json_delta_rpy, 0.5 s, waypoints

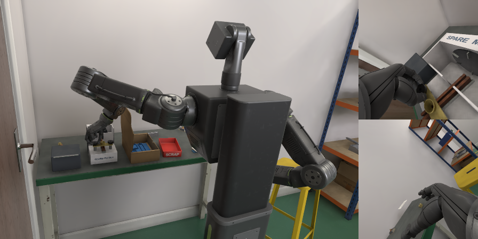R 289 -262 89, 96 28 5, 28 -96 4, 81, tips 13 -10 103, 18 89 104, 3 90 105, -11 90 102, -24 88 86. L 481 407 100, -1 0 -100, -9 -100 0, 17, tips 12 -24 105, 20 -54 105, 4 -53 104, -9 -36 47, -18 -35 42. Base. Camera -693 540 653, 85 -41 -34, -40 -91 8

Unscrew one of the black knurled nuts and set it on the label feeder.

{"right": {"position": {"x": 0.0, "y": 0.7, "z": 0.2}, "rotation": {"roll": 0.0, "pitch": -0.1, "yaw": 0.0}, "index": {"index_x": 0.0, "index_y": -0.1, "index_z": 0.0}, "ring": {"ring_x": 0.0, "ring_y": -0.1, "ring_z": 0.0}}, "left": {"position": {"x": -0.2, "y": 0.6, "z": 13.1}, "rotation": {"roll": -0.3, "pitch": -0.5, "yaw": -51.0}, "grip": 0.32, "thumb": {"thumb_x": -0.7, "thumb_y": 4.5, "thumb_z": -0.9}, "index": {"index_x": -0.3, "index_y": -3.9, "index_z": 0.1}, "middle": {"middle_x": -0.1, "middle_y": -5.2, "middle_z": -0.2}, "ring": {"ring_x": 0.3, "ring_y": 0.2, "ring_z": -0.2}, "little": {"little_x": 0.3, "little_y": 0.0, "little_z": -0.1}}}
